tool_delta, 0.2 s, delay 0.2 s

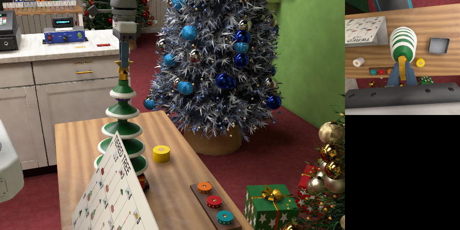R -142 292 1014, -5 100 -7, -33 5 94, 12. Camera 1429, 0 41 91, 100 0 0

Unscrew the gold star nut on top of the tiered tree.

R506500493499498500488
